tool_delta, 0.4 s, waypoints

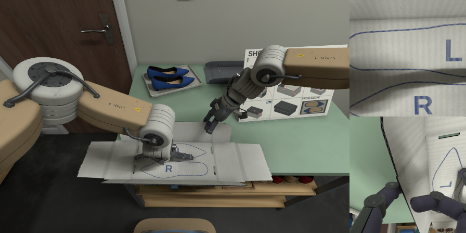R 116 496 374, -37 92 10, -25 1 -97, 0, tips 0 -5 149, 0 11 108. L -40 576 272, 0 96 30, 100 0 -1, 126, tips 0 102 126, 0 -104 127. Base. Head 0 50. Camera 1372, 0 77 64, 100 0 0

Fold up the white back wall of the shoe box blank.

R521577498499500500500t500508496i500499500 L497499507502499500500t500499500i500506504 B500500500 E499500
